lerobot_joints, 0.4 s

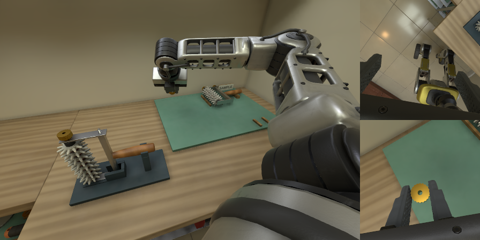R joints 120 68 -116 110 -119 86 89, 494 -420 1025, 44 -46 -77, -73 -68 -1, 26. L joints -21 147 56 75 140 -115 36, 365 233 1301, 0 0 -100, 0 -100 0, 110. Torso joints 382. Base. Head -46 37. Camera 101 -62 1270, 56 -57 -60, -72 -70 0
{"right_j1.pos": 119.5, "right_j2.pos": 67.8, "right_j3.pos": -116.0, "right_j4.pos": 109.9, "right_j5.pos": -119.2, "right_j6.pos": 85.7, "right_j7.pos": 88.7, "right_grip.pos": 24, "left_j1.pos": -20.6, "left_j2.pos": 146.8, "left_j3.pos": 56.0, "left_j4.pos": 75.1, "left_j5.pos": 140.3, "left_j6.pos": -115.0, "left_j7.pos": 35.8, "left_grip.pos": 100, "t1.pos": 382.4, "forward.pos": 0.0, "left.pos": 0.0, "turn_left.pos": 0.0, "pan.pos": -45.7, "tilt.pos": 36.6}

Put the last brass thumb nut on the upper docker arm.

{"right_j1.pos": 124.3, "right_j2.pos": 55.8, "right_j3.pos": -112.4, "right_j4.pos": 119.8, "right_j5.pos": -109.1, "right_j6.pos": 96.1, "right_j7.pos": 102.9, "right_grip.pos": 16, "left_j1.pos": -20.6, "left_j2.pos": 146.7, "left_j3.pos": 56.0, "left_j4.pos": 75.2, "left_j5.pos": 140.3, "left_j6.pos": -114.9, "left_j7.pos": 35.8, "left_grip.pos": 100, "t1.pos": 382.7, "forward.pos": -0.1, "left.pos": 0.0, "turn_left.pos": 0.0, "pan.pos": -45.7, "tilt.pos": 36.6}
